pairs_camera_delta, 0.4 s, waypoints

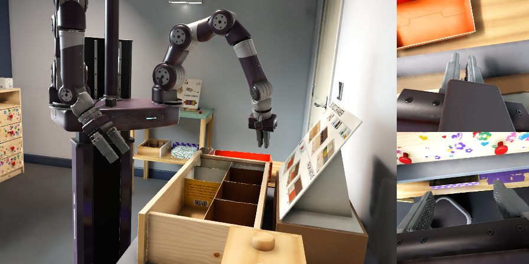R -241 63 1098, 59 80 9, -13 20 -97, 94. L 250 44 1385, 13 85 52, 88 14 -46, 14. Base. Camera 498, 6 -98 -21

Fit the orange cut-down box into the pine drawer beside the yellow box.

R: position x=+0 y=+0 z=+0 | L: position x=+57 y=-2 z=+60 rotation rx=+0.9 ry=-21.2 rz=-4.1 | base forward=+0 left=+0 turn_left=+0.0
